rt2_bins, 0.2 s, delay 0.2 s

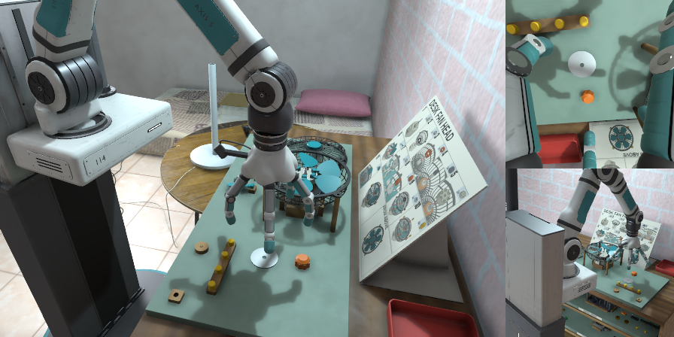R 531 8 135, 0 0 -100, 76 65 0, 138, tips 0 -75 147, 109 -35 133, 46 63 147, -46 63 147, -110 -36 132. Base. Camera 731 -505 567, -35 78 -52, 91 41 0

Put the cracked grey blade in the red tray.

0 129 165 133 130 125 128 76 128 132 128 128 128 128 124 124 128 131 123 128 128 128 128 128 128 128
